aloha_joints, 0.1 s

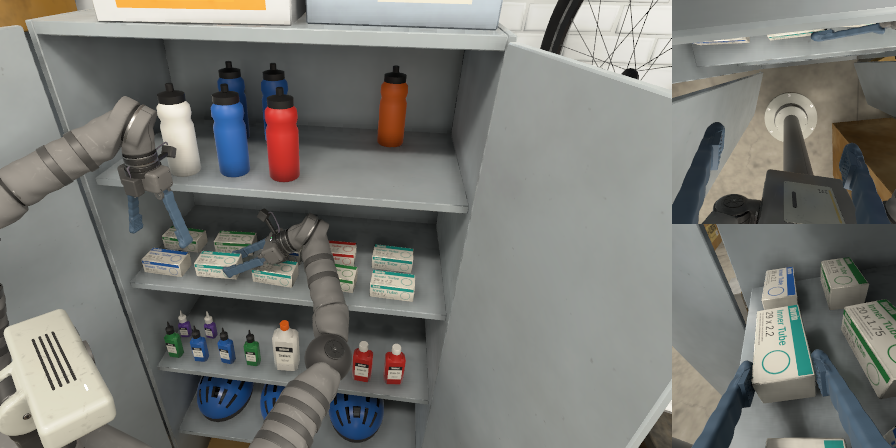R joints 95 9 -69 48 -77 99 -93, 610 106 46, -25 84 -49, 96 28 0, 59. L joints 166 10 -143 65 -70 139 156, 425 143 248, 0 0 -100, 0 -100 0, 124. Camera -138 -512 772, 78 33 -54, 39 -92 1
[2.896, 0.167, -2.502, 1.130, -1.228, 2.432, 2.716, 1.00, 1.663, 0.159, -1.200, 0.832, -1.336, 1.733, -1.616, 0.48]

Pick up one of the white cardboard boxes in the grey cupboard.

[2.896, 0.167, -2.502, 1.130, -1.227, 2.432, 2.716, 1.00, 1.665, 0.158, -1.198, 0.829, -1.334, 1.734, -1.617, 0.45]
